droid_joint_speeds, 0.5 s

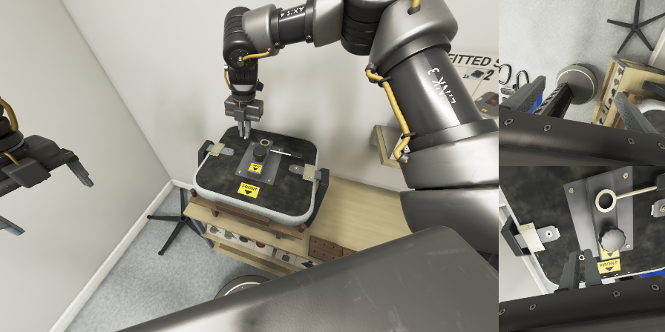R joints 120 9 -122 85 -66 32 18, 576 -124 380, -1 0 -100, -56 -83 0, 10. L joints 145 38 -127 130 -74 38 -135, 378 313 453, -11 12 -99, 81 -57 -16, 110. Torso joints 810. Base. Head -15 50. Camera 125 -20 752, 62 -17 -77, -26 -97 0

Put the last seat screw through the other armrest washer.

[-0.35, -0.42, -0.21, -0.77, 0.10, 0.13, -0.22, 1.00, 0.00, 0.00, 0.00, 0.00, 0.00, 0.00, 0.01, 0.00, 0.000, 0.000, 0.000, 0.000, 0.00, 0.00]
